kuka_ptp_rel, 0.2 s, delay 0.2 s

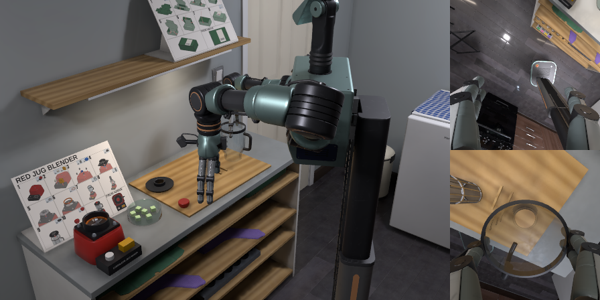R joints 18 55 55 51 -87 61, 426 -670 196, 0 0 -100, 2 -100 0, 115, tips 0 -67 146, 12 65 147, -12 66 147. L joints 13 121 139 -59 77 -48, 315 324 506, 0 0 -100, 0 -100 0, 126, tips 0 75 145, 12 -74 147, -12 -74 147. Torso joints 942. Base. Camera 78 1370 1158, 17 -87 -46, -98 -18 -2

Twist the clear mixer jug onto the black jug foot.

R: PTP_REL {A1 -2.41, A2 4.60, A3 7.41, A4 5.36, A5 -1.02, A6 1.17}
R: GRIP(100.3)
L: PTP_REL {A1 -0.35, A2 0.65, A3 -0.12, A4 0.28, A5 -0.59, A6 -0.31}
